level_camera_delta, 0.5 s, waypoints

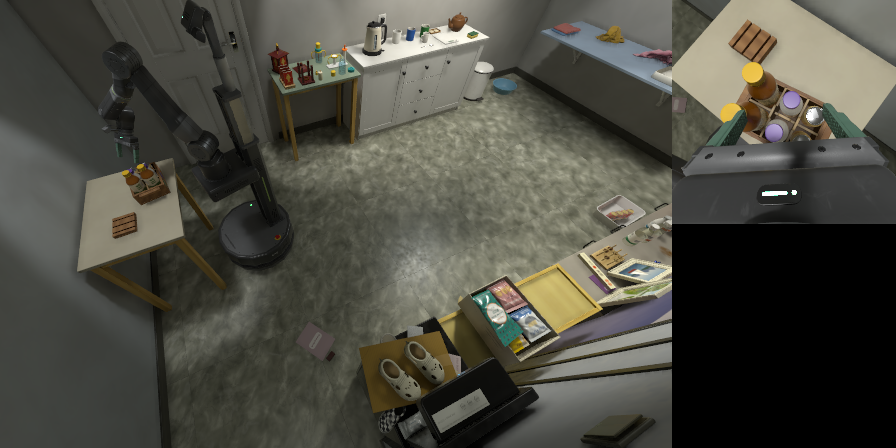R -1123 972 1102, -23 83 -51, -92 0 40, 110. Base. Camera 1949, -1 83 56, 100 1 0

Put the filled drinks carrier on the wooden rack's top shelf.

R459506476507425500500
